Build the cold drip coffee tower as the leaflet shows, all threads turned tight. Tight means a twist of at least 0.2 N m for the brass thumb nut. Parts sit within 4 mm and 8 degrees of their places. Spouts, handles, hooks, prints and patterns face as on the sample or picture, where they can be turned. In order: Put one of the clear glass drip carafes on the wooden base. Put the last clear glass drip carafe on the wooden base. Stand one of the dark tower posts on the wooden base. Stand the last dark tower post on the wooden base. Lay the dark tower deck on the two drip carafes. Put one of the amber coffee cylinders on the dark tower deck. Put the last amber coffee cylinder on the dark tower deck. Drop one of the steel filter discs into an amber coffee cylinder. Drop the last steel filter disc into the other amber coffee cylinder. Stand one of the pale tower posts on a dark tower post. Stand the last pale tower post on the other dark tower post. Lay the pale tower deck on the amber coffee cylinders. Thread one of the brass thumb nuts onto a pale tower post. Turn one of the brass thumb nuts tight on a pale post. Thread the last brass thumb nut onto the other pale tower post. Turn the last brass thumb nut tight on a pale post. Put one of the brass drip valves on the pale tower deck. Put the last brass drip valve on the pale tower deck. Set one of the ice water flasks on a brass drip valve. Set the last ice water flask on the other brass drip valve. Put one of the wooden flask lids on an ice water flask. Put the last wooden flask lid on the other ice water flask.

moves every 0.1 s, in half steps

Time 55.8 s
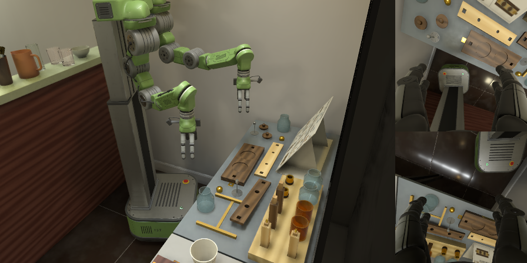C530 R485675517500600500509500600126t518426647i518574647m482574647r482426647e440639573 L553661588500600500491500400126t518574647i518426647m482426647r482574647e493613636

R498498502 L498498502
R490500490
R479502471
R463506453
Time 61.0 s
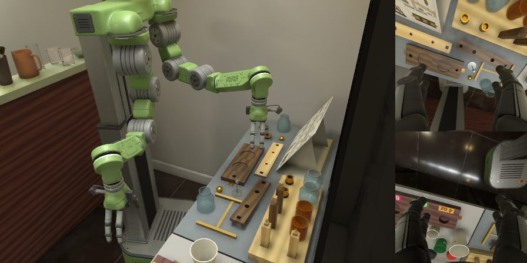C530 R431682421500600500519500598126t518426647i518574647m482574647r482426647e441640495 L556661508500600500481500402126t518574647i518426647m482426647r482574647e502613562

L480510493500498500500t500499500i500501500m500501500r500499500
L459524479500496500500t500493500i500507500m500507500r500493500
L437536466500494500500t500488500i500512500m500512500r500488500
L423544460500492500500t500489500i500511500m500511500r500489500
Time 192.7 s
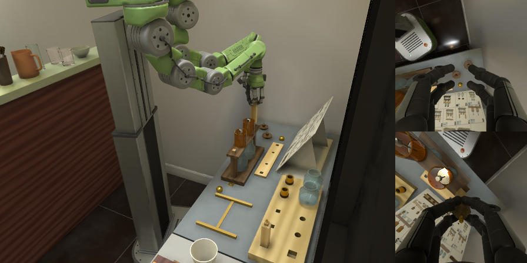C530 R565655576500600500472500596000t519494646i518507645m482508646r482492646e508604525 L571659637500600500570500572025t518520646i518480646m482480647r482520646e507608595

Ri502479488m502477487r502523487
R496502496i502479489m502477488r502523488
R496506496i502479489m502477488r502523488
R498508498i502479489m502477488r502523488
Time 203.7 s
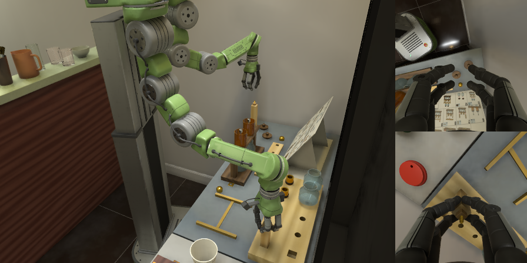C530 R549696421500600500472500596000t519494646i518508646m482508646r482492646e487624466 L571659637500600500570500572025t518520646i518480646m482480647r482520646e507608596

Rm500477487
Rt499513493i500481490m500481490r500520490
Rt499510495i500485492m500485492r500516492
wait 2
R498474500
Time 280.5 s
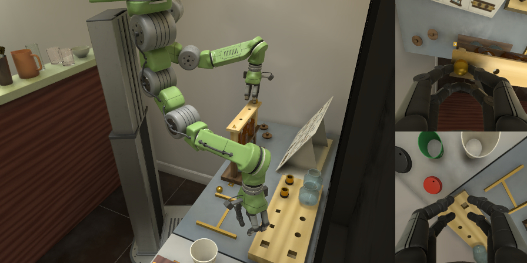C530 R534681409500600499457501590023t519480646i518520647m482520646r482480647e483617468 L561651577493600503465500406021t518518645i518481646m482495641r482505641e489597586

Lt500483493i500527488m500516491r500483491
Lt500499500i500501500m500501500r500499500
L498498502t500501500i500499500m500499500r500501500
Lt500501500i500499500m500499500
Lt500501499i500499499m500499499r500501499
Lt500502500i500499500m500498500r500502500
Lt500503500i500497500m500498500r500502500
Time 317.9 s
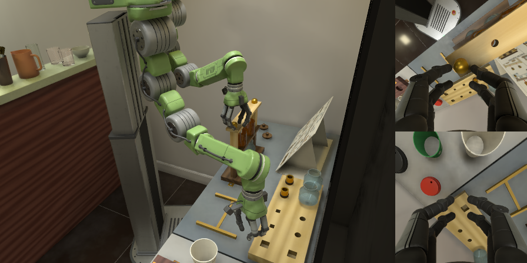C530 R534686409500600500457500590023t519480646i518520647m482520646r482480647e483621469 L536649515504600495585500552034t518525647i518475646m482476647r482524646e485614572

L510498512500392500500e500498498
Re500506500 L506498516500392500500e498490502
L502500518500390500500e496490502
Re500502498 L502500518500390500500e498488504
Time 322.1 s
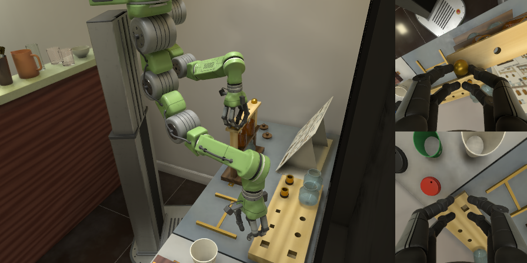C530 R534686409500600499457501590023t519480646i518520647m482520646r482480647e483622469 L535650515504600494587500549024t518519647i518479647m482492643r482509643e482603575

L482498496500614500500
L482500500500614500500e500500500
Re500500500 L482498504500614500500e500506500
L482498506500614500500
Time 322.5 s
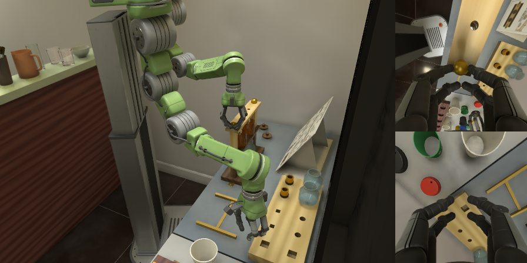C530 R534686409500600499457501590023t519480646i518520647m482520646r482480647e483623469 L531650514498600494594500466024t518519647i518479647m482492643r482509643e482602575

L484500510500616500500e500496500
L486500514500616500500e502502500
L488498516500614500500e502500500
L492498518500614502500e502496500
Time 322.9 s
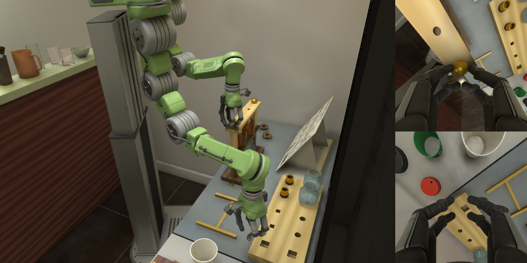C530 R534686409500600499457501590023t519480646i518520647m482520646r482480647e483622469 L529650517494600497536500407024t518519647i518479647m482492643r482509643e482602575

L496500518500614500500e502496498
L498500518500614500500e500496500
L502498518500616500500e500498498
L504498518500608500500e502502498
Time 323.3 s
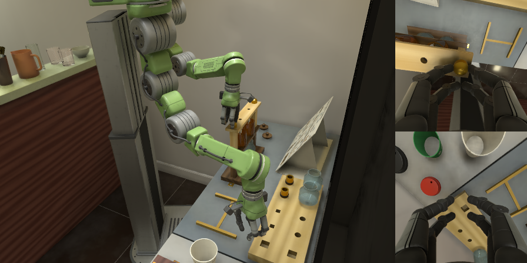C530 R534686409500600500457500590023t519480646i518520647m482520646r482480647e483622469 L529650521494600503453500412024t518519647i518479647m482492643r482509643e482601575

L502500512500568500500
hold
hold
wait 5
Lt500495499i500506498
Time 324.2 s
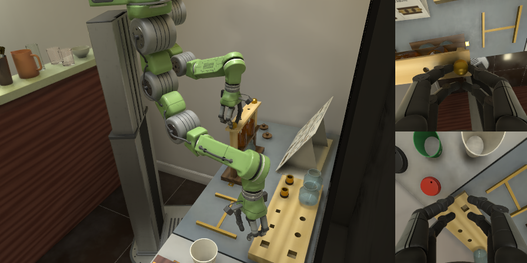C530 R534686409500600499457501590023t519480646i518520647m482520646r482480647e483622469 L529650521494600504437500422025t518520647i518478647m482492643r482509643e482601575

L498498504t500499500i500501500
Lt500501500i500499500m500499500r500501500
Lt500501499i500498500m500498500r500502500
Lt500502499i500498499m500497500r500503500
Lt500502500i500497500m500496501r500504501
Lt500505500i500496500m500490502r500510502
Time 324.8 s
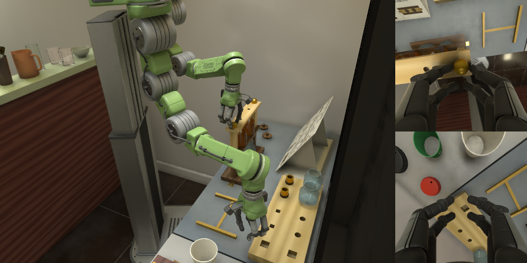C530 R534686409500600499457501590023t519480646i518520647m482520646r482480647e483622469 L529650522494600504437500422031t518522647i518476646m482489643r482512644e482601575

Lt500503500i500498500m500489503r500511502
Li500501500m500490503r500509502
Li500501500m500493502r500506502
L498498498500476500500
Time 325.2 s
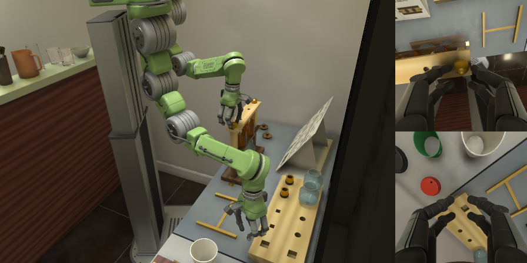C530 R534686409500600499457501590023t519480646i518520647m482520646r482480647e483622469 L529650522494600504437500422034t518525647i518475647m482478646r482522646e482601575

L494494494500432500500
L492494490500400500500m500498500r500501500
L494496486500390500500r500501500e504518496
Re500500500 L498498486500388500500m500499500e504518496
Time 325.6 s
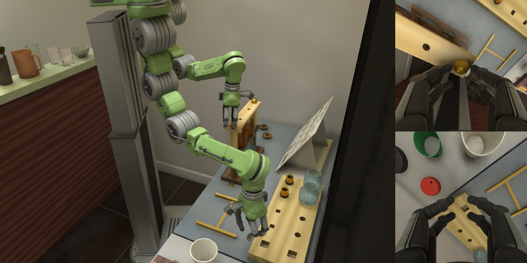C530 R534686409500600499457501590023t519480646i518520647m482520646r482480647e483622469 L528649518493600499507500400034t518525647i518475647m482475646r482524647e483605575

L502498486500390500500e502514496
L504498488500388500500
L506498490500388500500
Re500498500 L510500492500388500500e504522496
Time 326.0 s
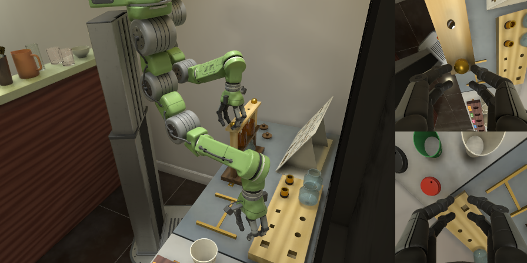C530 R534686409500600499457501590023t519480646i518520647m482520646r482480647e483623469 L530649515495600494579500438034t518525647i518475647m482475646r482524647e484609574

Re500496500 L512500494500390500500e504516496
L512498496500390498500
L512498500500388500500
L514500502500388500500e504508498
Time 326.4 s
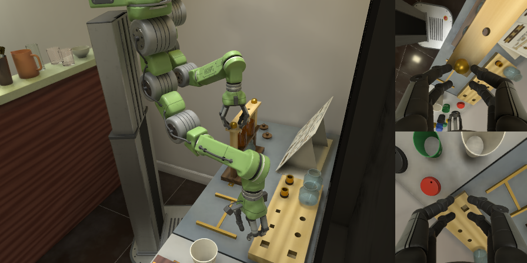C530 R534686409500600499457500590023t519480646i518520647m482520646r482480647e483622469 L533649514501600493600500506034t518525647i518475647m482475646r482524647e484613573

L514500506500390500500
L512498510500390500500
L510498514500388500500e502504496
Re500498500 L508498514500388500500e500492500
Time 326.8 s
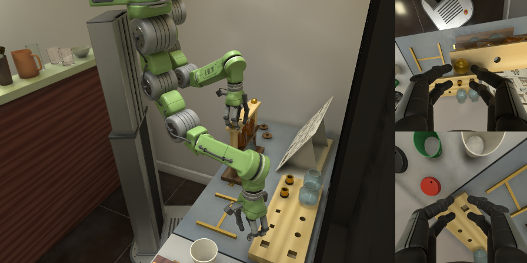C530 R534686409500600499457501590023t519480646i518520647m482520646r482480647e483621469 L537649516506600496554500584034t518525647i518475647m482475646r482524647e485614572

Re500502500 L504500516500390500500e498488502
Re500506500 L502500518500390500500e498488502
Re500506500 L498500518500388500500e498488502
Re500506500 L496500518500388500500e496484504
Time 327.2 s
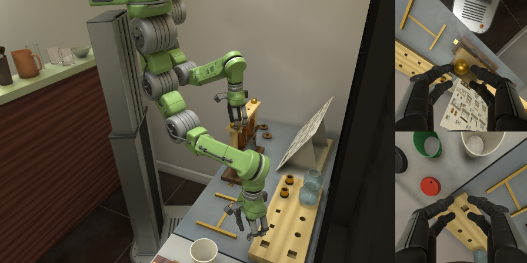C530 R534686409500600499457501590023t519480646i518520647m482520646r482480647e483622469 L537649520506600502474500597034t518525647i518475647m482475646r482524647e484612573

Re500506500 L492500516500388498500e496482504
Re500506500 L490502516500388500500e496482504
Re500506500 L486502514500390500500e498486502
L488500510500414500500e500494502
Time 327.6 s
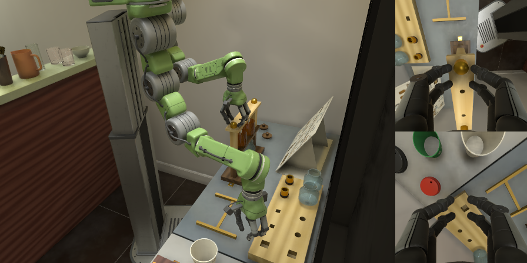C530 R534686410500600500457500590023t519480646i518520647m482520646r482480647e483623469 L535650522503600506416499555034t518525647i518475647m482475646r482524647e483608574

L494498506500458500500
hold
L498500502
hold
Lt500495500i500505500m500505500r500495500
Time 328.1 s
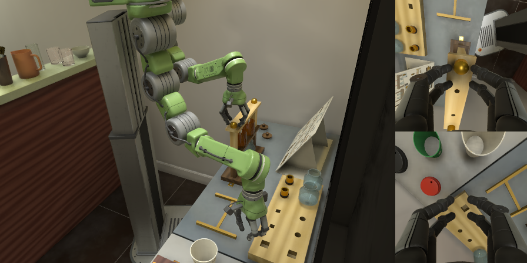C530 R534686409500600499457501590023t519480646i518520647m482520646r482480647e483624469 L534650523502600507408499538034t518525647i518475647m482475646r482524647e484608574

L496500502
L496502502t500495500i500505500m500505500r500495500
Lt500495500i500501500m500505500r500496500
Lt500497499i500505499m500504499r500496499
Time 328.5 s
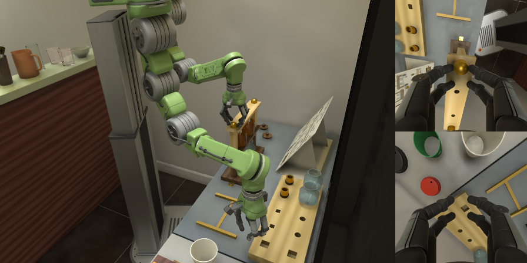C530 R534686409500600499457501590023t519480646i518520647m482520646r482480647e483624469 L534650523502600507408499538026t518520647i518478647m482481647r482519647e483609574

Lt500494498i500511497m500508497r500492497
Lt500494497i500513495m500508496r500491496
Lt500492497i500514495m500508497r500492497
Lt500491497i500513496
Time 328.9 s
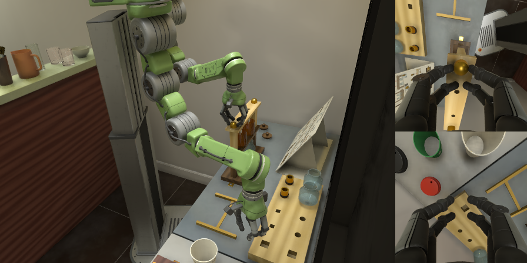C530 R534686409500600499457501590023t519480646i518520647m482520646r482480647e483624469 L534650523502600507408499538024t518520646i518480646m482489643r482510643e483609574

Li500512497m500502500
Lr500499500
L500498498500526498500
L506498496500570500500
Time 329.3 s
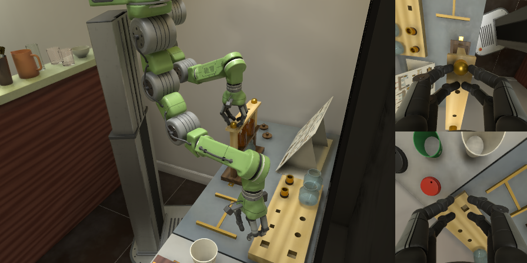C530 R534686409500600499457501590023t519480646i518520647m482520646r482480647e483624469 L535650523503600507411500545024t518519646i518479647m482491643r482508643e483609574

L510498492500602500500
L510500488500612500500
L506500486500614500500
Re500502500 L502500486498616500500e498484504
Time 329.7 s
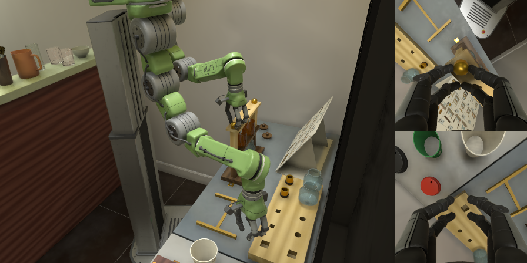C530 R534686409500600499457501590023t519480646i518520647m482520646r482480647e483624469 L537650520507600503471499596024t518520647i518479647m482491643r482508643e483607574

L498498486498614500500
L494498486500614500500
L492500486500614500500
L488498488500614500500
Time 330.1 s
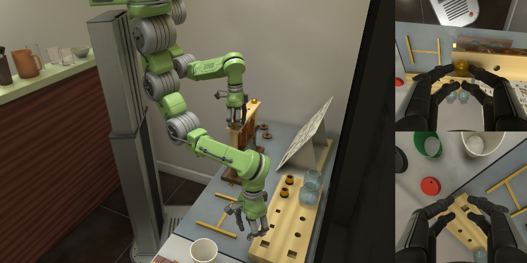C530 R534686409500600499457501590023t519480646i518520647m482520646r482480647e483624468 L537650516506600497553500585024t518520647i518480647m482491643r482508643e483603575

L486498490500614500500
L484500494498616500500
L482498498498616500500e500500502
L482498500500614500500e500504500
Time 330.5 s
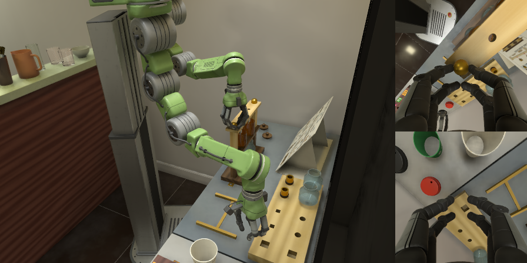C530 R534686409500600499457501590023t519480646i518520647m482520646r482480647e483624468 L534650514501600493599500515024t518520647i518480647m482491643r482508643e482601575

L482500504500614500500e502500498
L484500506500614500500e500498500
L486500510500614500500e500498500
L486500514500616500500e500498500
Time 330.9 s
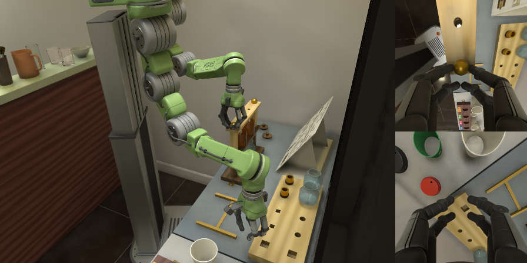C530 R534686409500600499457501590023t519480646i518520647m482520646r482480647e483624469 L531650515496600494583500444024t518519647i518480647m482491643r482508643e482601575

L490500516500614500500e500498500
L494500516500614500500e502498500
L496498518500616500500e502500498
L500498518500616500500e502500500
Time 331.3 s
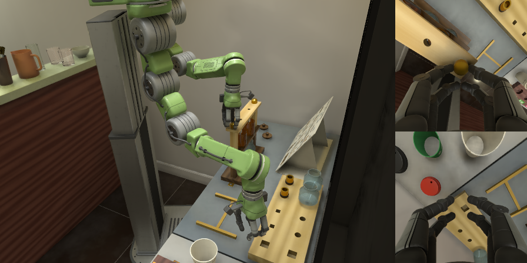C530 R534686409500600500457500590023t519480646i518520647m482520646r482480647e483624468 L529650518493600500500500400024t518520647i518480647m482491643r482508643e482601575

L504500518500614500500e502500498
L506500516500614500500e502494500
L506500512500590500500
L502500506500544500500
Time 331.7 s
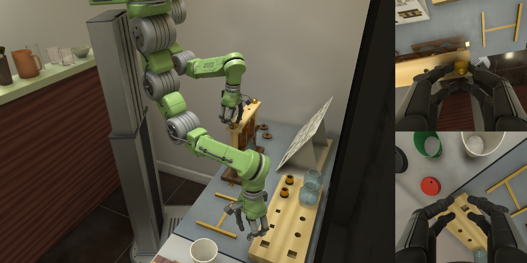C530 R534686409500600499457501590023t519480646i518520647m482520646r482480647e483623468 L530650521495600505430500429024t518519647i518480647m482491643r482508643e482600575

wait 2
Lt500494498i500510497
L498498502t500498499i500503499
Lt500501500i500499500m500499500r500501500
Lt500501500i500499500m500498500r500502500
Lt500502500i500498500m500497500r500503500
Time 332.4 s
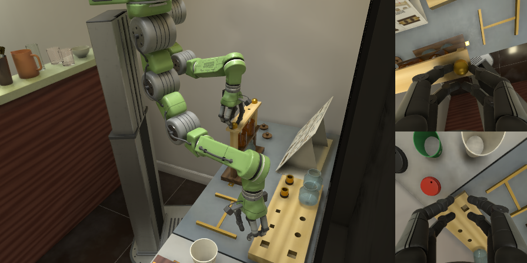C530 R534686409500600499457501590023t519480646i518520647m482520646r482480647e483623469 L530650521495600505427500432027t518521647i518478647m482491643r482509643e482599575

Lt500502500i500498500m500497500r500503500
Lt500504500i500496500m500493501r500508501
Lt500502500i500497500m500490503r500511503
Li500499500m500490503r500511503
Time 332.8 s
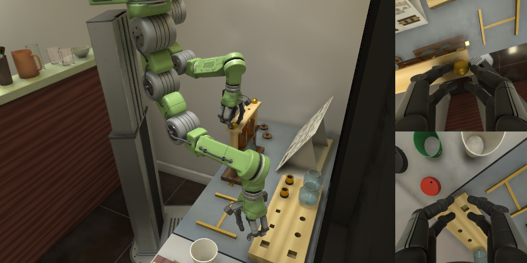C530 R534686409500600499457501590023t519480646i518520647m482520646r482480647e483623469 L530650521495600505427500432034t518525647i518475647m482484644r482516644e482599575

Lm500492502r500508502
L498498502500494500500
L494496498498452500500
L490494492498408500500r500502501
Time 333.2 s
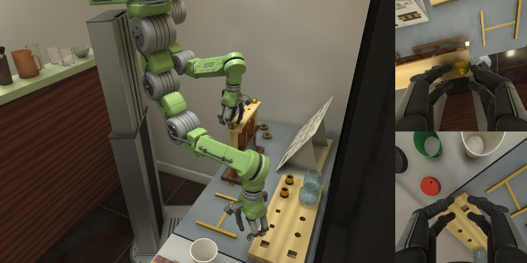C530 R534686409500600499457501590023t519480646i518520647m482520646r482480647e483623469 L530650521495600505431500428034t518524647i518475647m482477646r482523646e482600575

L492496488500388500500m500499501
L494498484500384500500
L498498484500384500500
L500498486500382500500e504522494
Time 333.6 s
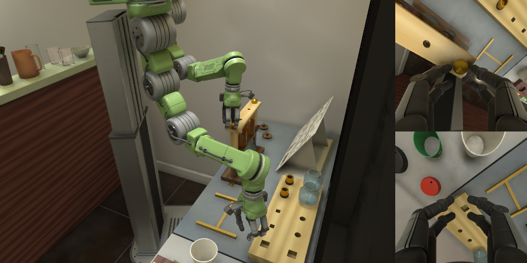C530 R534686409500600499457501590023t519480646i518520647m482520646r482480647e483623469 L529649517493600499517500402034t518524647i518475647m482475647r482525647e483606574

L504500488500382500500
L508500490500384500500
L512498492500384500500e504518494
Re500500498 L512498494500382500500e504516496
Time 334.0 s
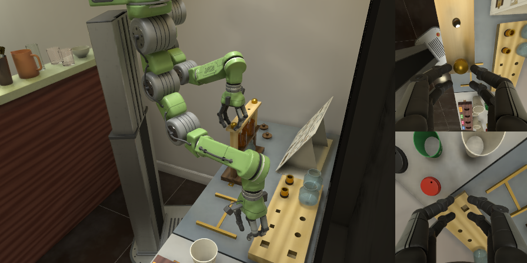C530 R534686409500600499457501590023t519480646i518520647m482520646r482480647e483624469 L531649515496600495581500441034t518524647i518475647m482475647r482525647e484611573

Re500498498 L514498498500382500500e504520494
L514500502500384500500e504512498
L514500504500384500500
L514500508500382500500
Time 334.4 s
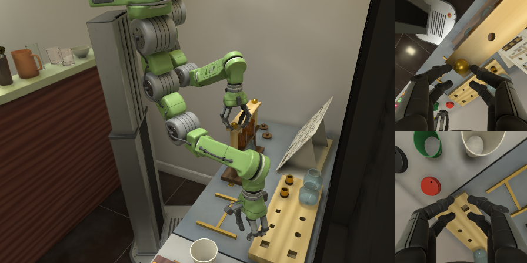C530 R534686409500600499457501590023t519480646i518520647m482520646r482480647e483624469 L535649514502600494594500535034t518524647i518475647m482475647r482525647e485614572

L512498512500382500500e502506498
L510498514500384500500e498498500
L506500516500384500500e498492500
Re500498500 L502500518500384498500e496486504
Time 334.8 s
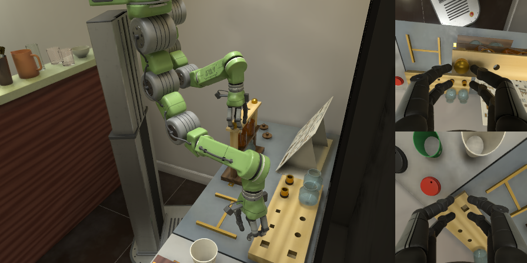C530 R534686409500600500457500590023t519480646i518520647m482520646r482480647e483623469 L537649517506600498533500594034t518524647i518475647m482475647r482525647e485614572

Re500502500 L498498518500384498500e496482504
Re500506500 L496500518500384500500e498482504
Re500506500 L494500518500384500500e498482504
Re500506500 L490500518500382500500e496480504
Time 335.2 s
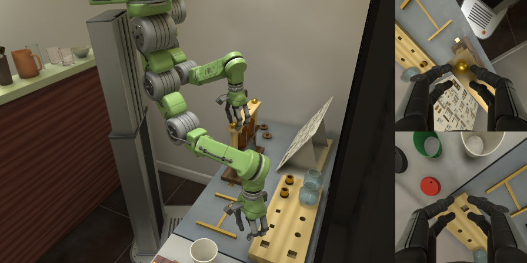C530 R534686409500600499457501590023t519480646i518520647m482520646r482480647e483624469 L537649520506600504449499586034t518524647i518475647m482475647r482525647e484610573

Re500506498 L486500514500382500500e498486504
L486502510500392500500e500498500
L490502506500432500500
L496498504500474498500
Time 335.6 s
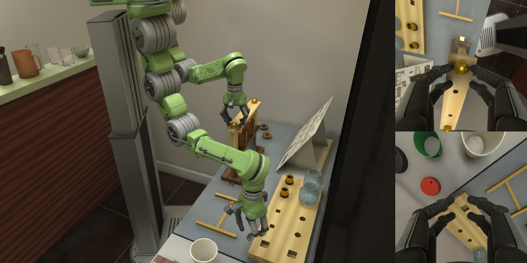C530 R534686409500600499457501590023t519480646i518520647m482520646r482480647e483625469 L535650522501600507405499530034t518524647i518475647m482475647r482525647e484609573

hold
hold
L496500504
L494502504500502500500
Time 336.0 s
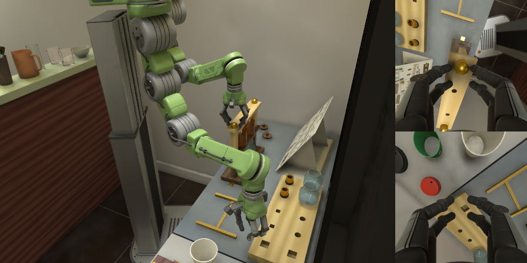C530 R534686409500600499457501590023t519480646i518520647m482520646r482480647e483625469 L534650523502600507404500528034t518524647i518475647m482475647r482525647e484609573

hold
hold
hold
Lt500494500i500507500m500507500r500494500
Lt500488500i500512500m500512500r500488500
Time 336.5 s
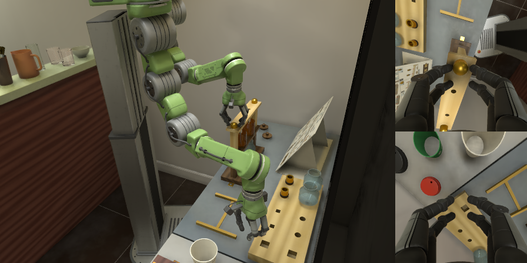C530 R534686409500600499457501590023t519480646i518520647m482520646r482480647e483625469 L534650523502600507404500528031t518523647i518476647m482477647r482524647e484609574

Lt500495499i500508498m500508498r500492498
Lt500486494i500523490m500521491r500479491
Lt500475486i500539477m500533479r500467480
Lt500468481i500545470m500536474r500464475
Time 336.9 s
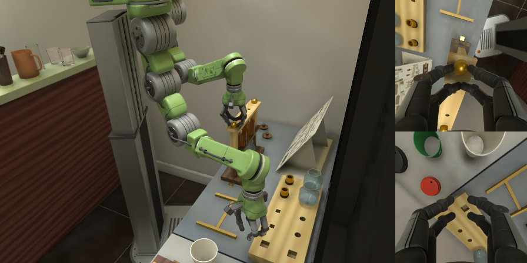C530 R534686409500600499457501590023t519480646i518520647m482520646r482480647e483625469 L534650523502600507404500528022t518518646i518481646m482495641r482505641e484610574

L498498502m500528480r500472480
L498498502t500466480i500547469m500531479r500469479
L498500502t500466481i500548469
hold
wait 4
